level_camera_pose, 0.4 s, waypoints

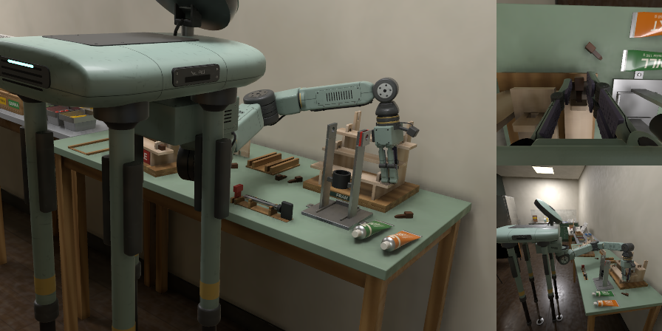R 442 494 1511, 17 98 -14, -62 -1 -79, 25. Base. Camera 594, 2 31 95, 100 -6 0
R610624628517598486438499421025 B500500500

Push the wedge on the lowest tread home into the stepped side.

R609619627511599492438500421025
